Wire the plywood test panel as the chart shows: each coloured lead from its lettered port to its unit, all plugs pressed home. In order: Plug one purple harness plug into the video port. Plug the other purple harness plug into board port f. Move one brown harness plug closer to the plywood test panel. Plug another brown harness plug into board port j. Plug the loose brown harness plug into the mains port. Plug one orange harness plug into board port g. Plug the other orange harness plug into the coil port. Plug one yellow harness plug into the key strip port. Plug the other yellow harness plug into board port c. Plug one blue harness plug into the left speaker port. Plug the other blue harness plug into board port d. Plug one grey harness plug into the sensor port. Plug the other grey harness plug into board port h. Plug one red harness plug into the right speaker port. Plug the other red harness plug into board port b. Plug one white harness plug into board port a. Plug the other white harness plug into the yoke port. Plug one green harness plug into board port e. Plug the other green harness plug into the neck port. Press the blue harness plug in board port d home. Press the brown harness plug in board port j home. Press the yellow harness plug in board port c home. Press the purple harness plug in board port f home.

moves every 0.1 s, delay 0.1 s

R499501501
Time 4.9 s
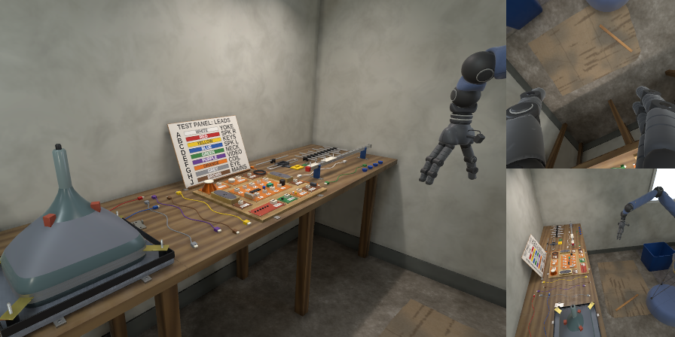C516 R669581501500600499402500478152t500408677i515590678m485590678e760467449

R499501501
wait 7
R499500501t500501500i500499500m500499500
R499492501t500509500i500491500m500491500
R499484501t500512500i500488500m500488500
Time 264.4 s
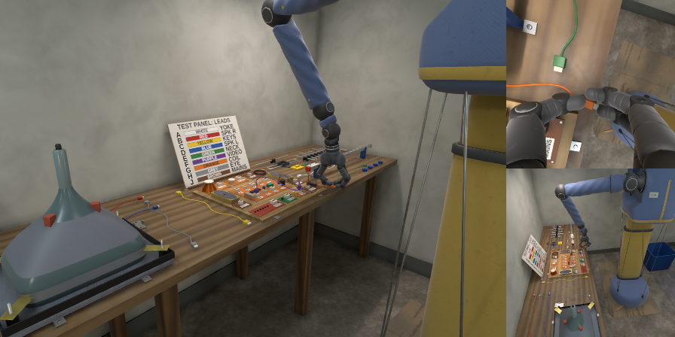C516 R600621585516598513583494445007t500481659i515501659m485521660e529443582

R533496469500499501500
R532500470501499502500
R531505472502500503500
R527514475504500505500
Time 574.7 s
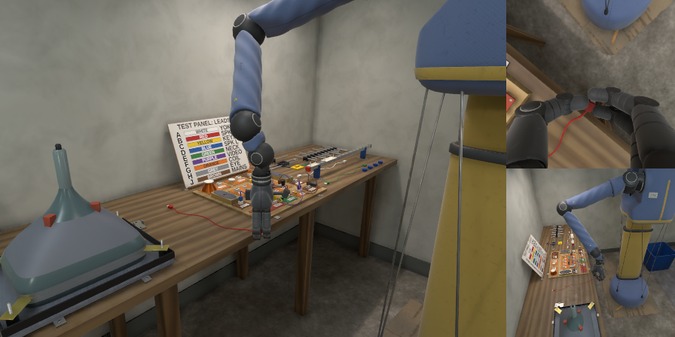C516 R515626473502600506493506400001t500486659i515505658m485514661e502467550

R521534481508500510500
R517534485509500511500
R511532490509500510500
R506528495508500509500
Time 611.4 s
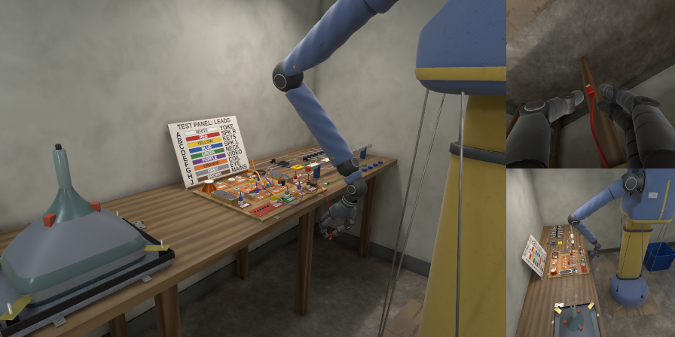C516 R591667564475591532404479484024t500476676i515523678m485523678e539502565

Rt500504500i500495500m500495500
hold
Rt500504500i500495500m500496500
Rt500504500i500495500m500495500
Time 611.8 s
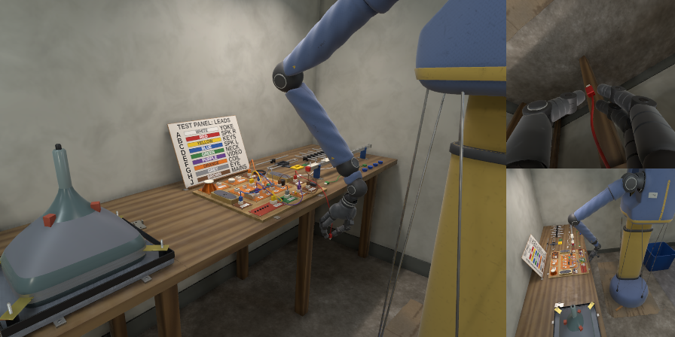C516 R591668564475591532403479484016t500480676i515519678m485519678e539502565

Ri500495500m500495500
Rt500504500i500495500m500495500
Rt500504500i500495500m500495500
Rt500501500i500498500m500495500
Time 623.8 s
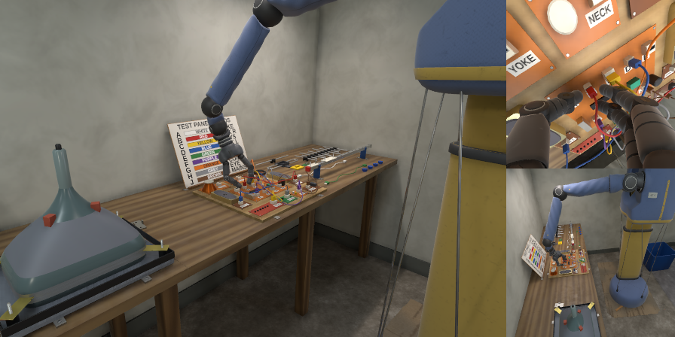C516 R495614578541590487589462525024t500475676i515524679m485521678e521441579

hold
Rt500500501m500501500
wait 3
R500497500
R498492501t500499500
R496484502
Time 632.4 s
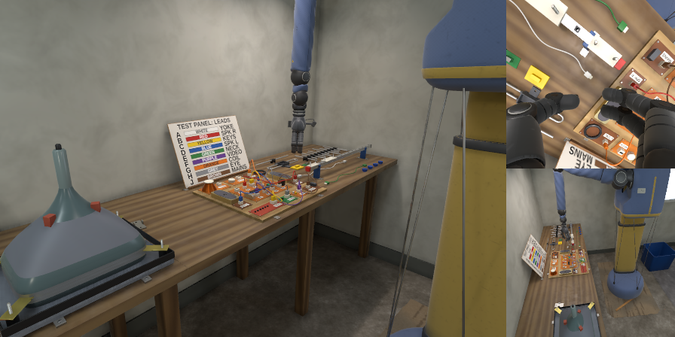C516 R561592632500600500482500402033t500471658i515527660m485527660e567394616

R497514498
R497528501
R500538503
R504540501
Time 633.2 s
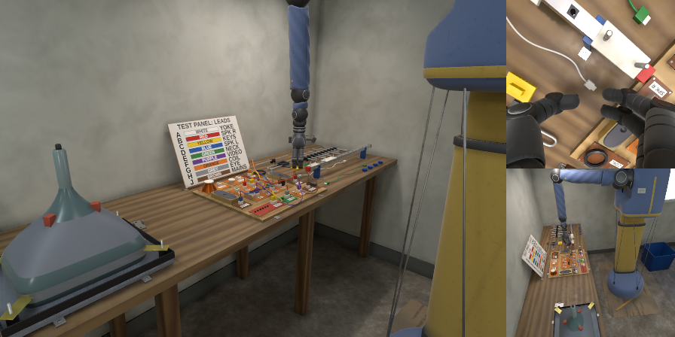C516 R563614634501600500482500402033t500471658i515527660m485527660e555416613

hold
R501499498500501501500
hold
hold
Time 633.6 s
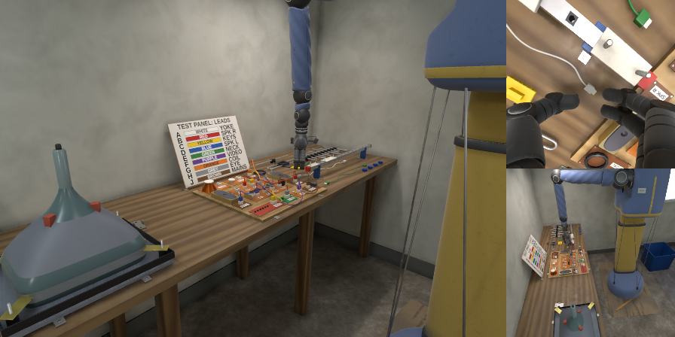C516 R564614633500600500482500402033t500471658i515527660m485527660e555416613

hold
hold
R497502500
R497502499
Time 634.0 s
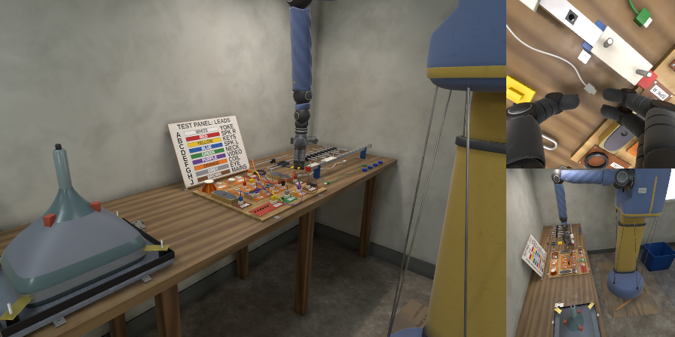C516 R563614634500600500482500402033t500471658i515527660m485527660e555417613

hold
hold
hold
R502505499
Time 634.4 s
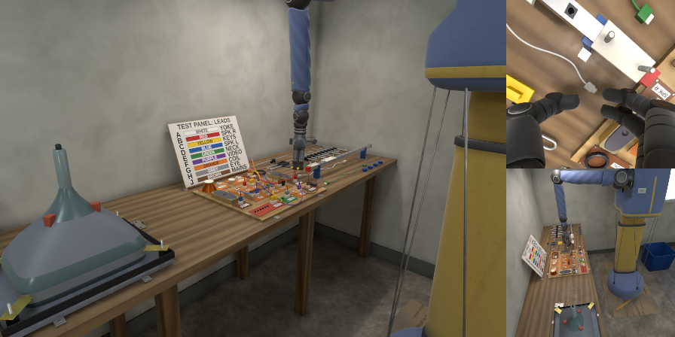C516 R563614633500600499482499402033t500471658i515527660m485527660e555417613

R501511500501499500500
R501518500
R500521500
R500518500
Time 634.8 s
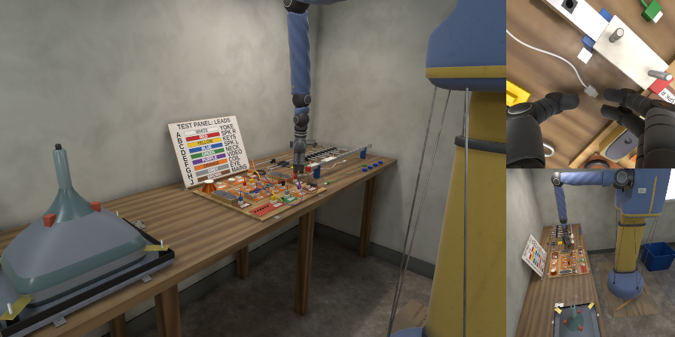C516 R563621634500600500483500402033t500471658i515527660m485527660e552424611

R499512499
R500506499
hold
hold
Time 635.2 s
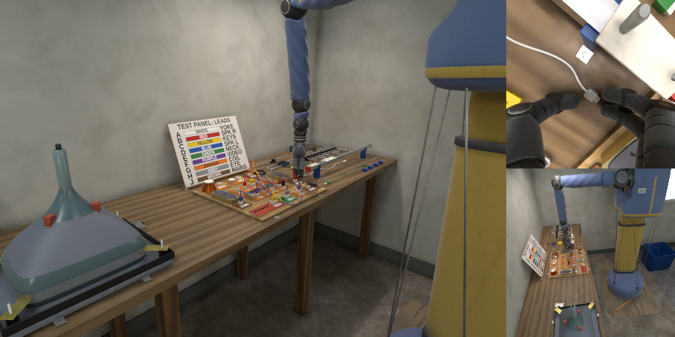C516 R563624634500600500483500402033t500471658i515527660m485527660e551428610

hold
hold
hold
R501499499
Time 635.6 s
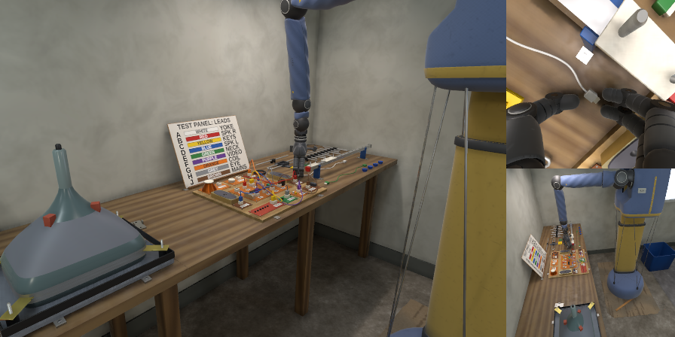C516 R564624634500600500483500402033t500471658i515527660m485527660e551428610

R501498499
R501499499
hold
hold
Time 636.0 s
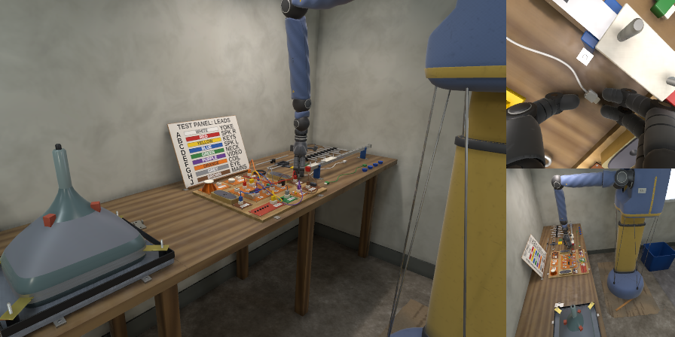C516 R564623634500600500483500402033t500471658i515527660m485527660e551427610

hold
R500501499
R500503499
R500505499
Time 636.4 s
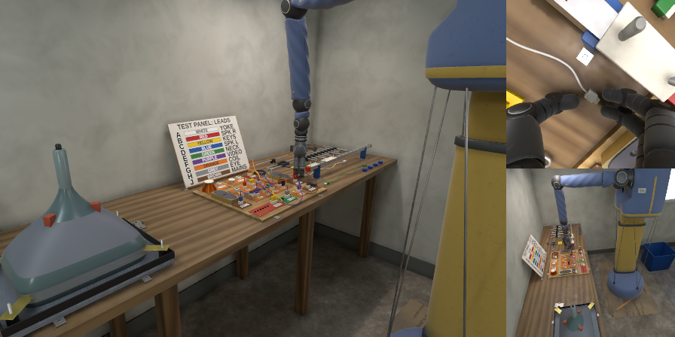C516 R564624634500600500483500402033t500471658i515527660m485527660e551428610

R500506498
R500506498
R500506499
R499506499
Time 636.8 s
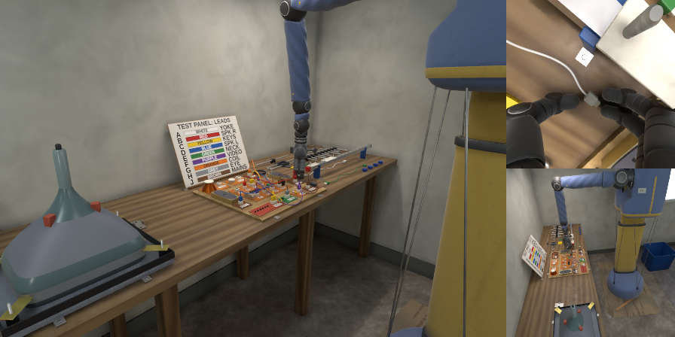C516 R564626634500600500483500402033t500471658i515527659m485527660e550430609

R500499498i500500501
Rt500500501
hold
hold
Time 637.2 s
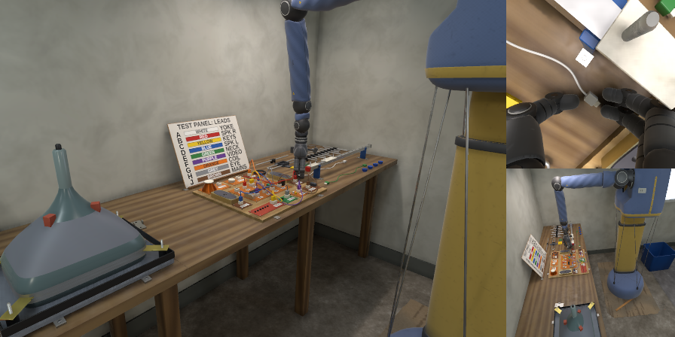C516 R564626634500600500483500402033t500471659i515527660m485527660e550430609

hold
hold
Rt500505500i500495500m500495500
hold
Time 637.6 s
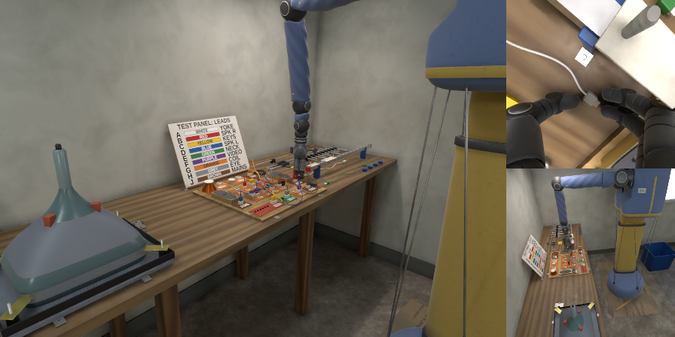C516 R564626634500600500483500402031t500472659i515526660m485527660e550430609

Ri500495500m500495500
Rt500503500i500495500m500495500
R500500499i500495500m500495500
Rt500503500i500495500m500495500
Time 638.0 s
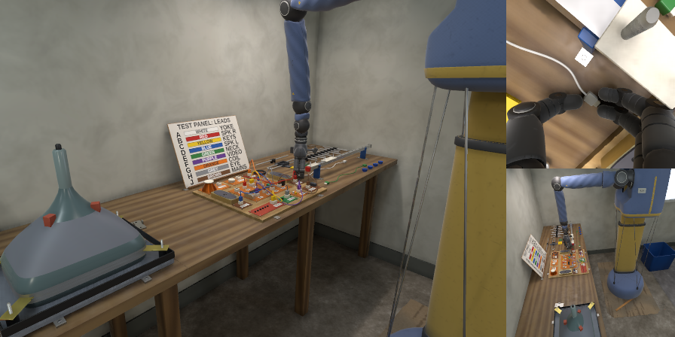C516 R564626634500600500483500402020t500477659i515519660m485520660e550430609

Rt500504500i500495500m500495500
Rt500504500i500495500m500495500
R500501499t500504499i500495500m500495500
Rt500499499i500500499m500495500
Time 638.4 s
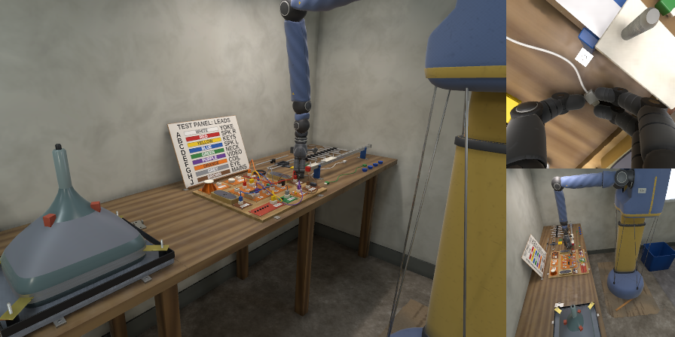C516 R564626634500600500483500402011t500480659i515515661m485514660e550430609

R500502499t500500499i500499499m500500501
Rt500502499i500498499m500500499
Rt500504499i500497499m500499499
Rt500503499m500499499
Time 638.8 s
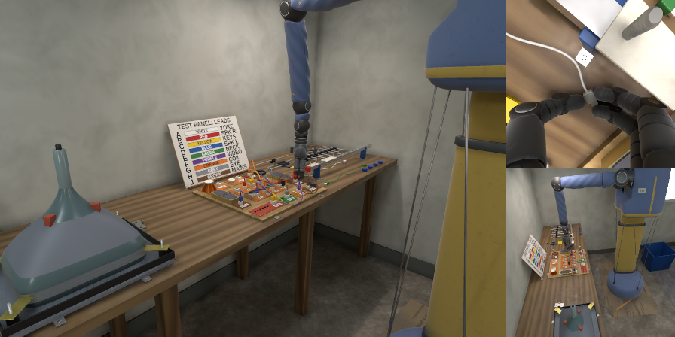C516 R564626634500600500483500402010t500481658i515514660m485513659e550430609

hold
Rt500503499i500496499
hold
Rt500504499i500495499m500499500
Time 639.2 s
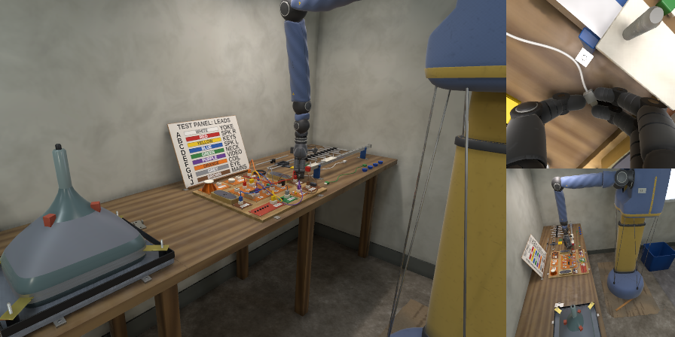C516 R564626634500600500483500402009t500481658i515514660m485512659e550430609

hold
hold
R500498498t500504498i500494498m500498500
R500495499t500505497i500493497m500498499
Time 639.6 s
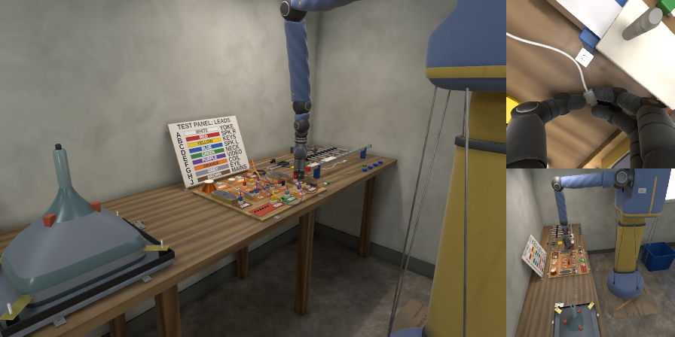C516 R564626634500600500483500402008t500482659i515514661m485511659e550430609

R500486499m500498499
R500475499t500506497i500493497
R500461499m500498499
R501451499e510463505
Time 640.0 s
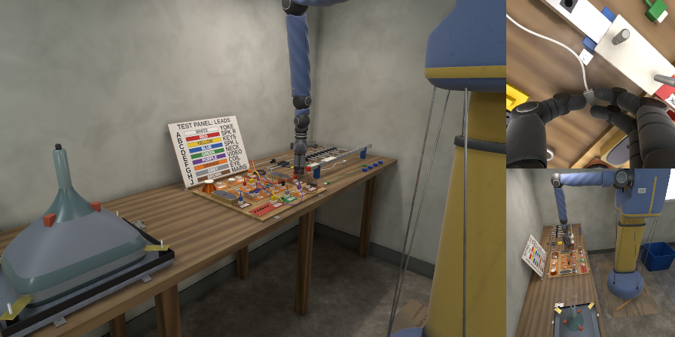C516 R564616634500600500483500402007t500483658i515514661m485510658e554419612

R500444499
R500442499
R500442498500502499500
R499442498500504498500i500492496m500499500
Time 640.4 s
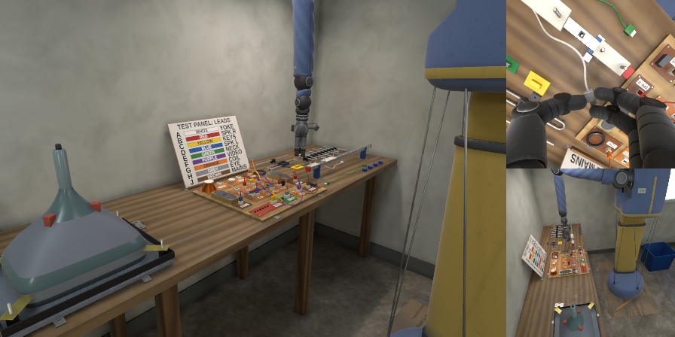C516 R564592634500600501482501402006t500483658i515514661m485509658e562394613

R498442497500505497500
R497442497501505496500
R497443497501505496500e517460493
R497443498501505496500e517461492
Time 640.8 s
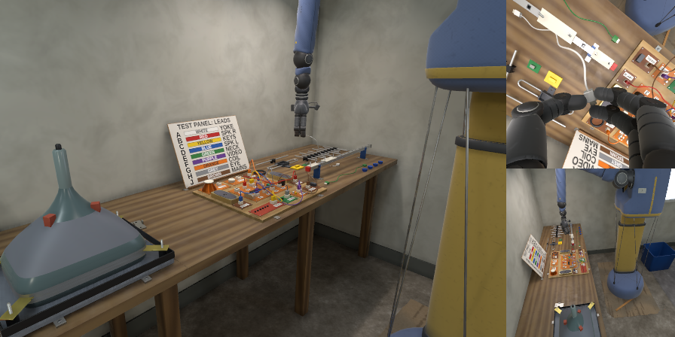C516 R564567633504600503475504403006t500483658i515514661m485509658e571370610

R496442498500503496500
R497442498500500497500
R497442499500496498500
R497442500500494498500
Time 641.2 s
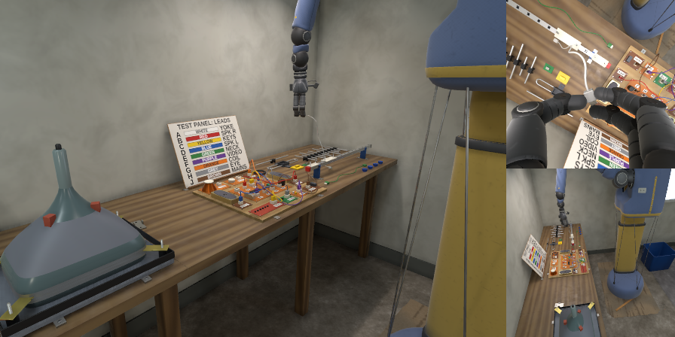C516 R562543633507600504476505403006t500483659i515514661m485508658e579348601

R498441501500492498500
R498442500499491499500
R497442501499491499500
R497443501499491498500
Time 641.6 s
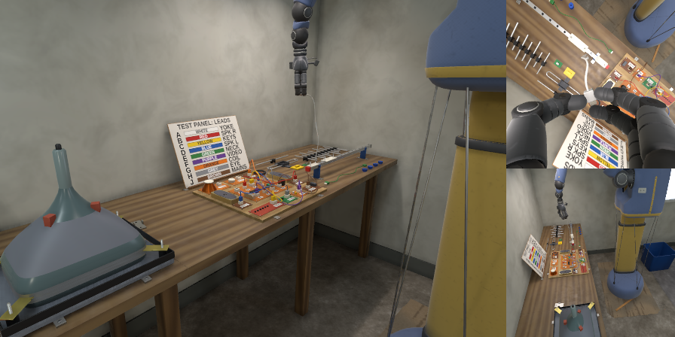C516 R561518634508600505488506401006t500483659i515514661m485508658e586329587

R497448501499492498500i500491495m500501501
R497457500500493499500
R498470500500495500500
R498481500499497500500
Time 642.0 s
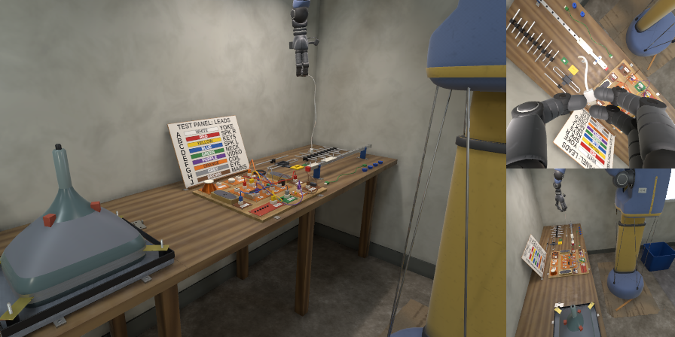C516 R561499634508599506498506400006t500483659i515514661m485509659e591316575

R498492500
R498498499
R498501497500500499500
hold
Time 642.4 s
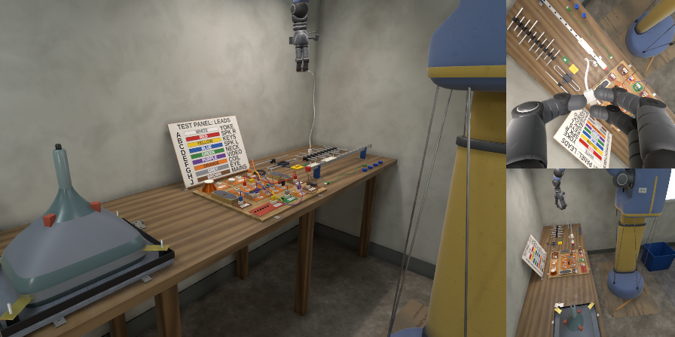C516 R560497635509600505499505400006t500483659i515514661m485509659e591315574

hold
R501500498
hold
hold
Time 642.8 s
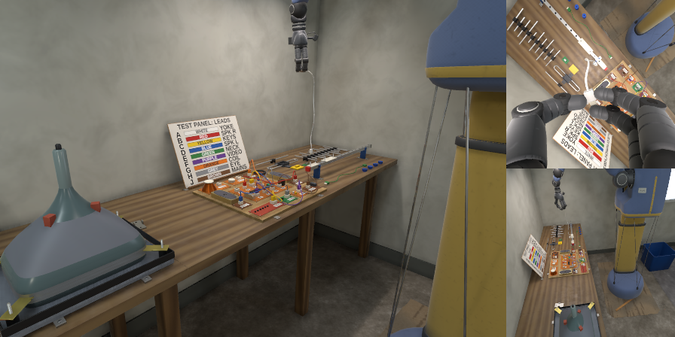C516 R560498635509599505500505400006t500483659i515514661m485509659e591315574

R502499497
hold
hold
hold
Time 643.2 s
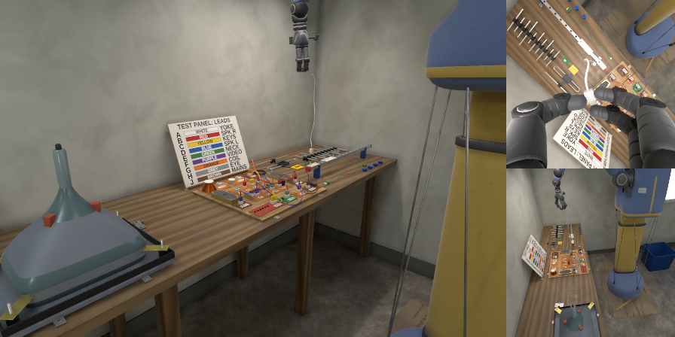C516 R561497634509599505499505400006t500483659i515514661m485509659e592315574

hold
hold
hold
hold
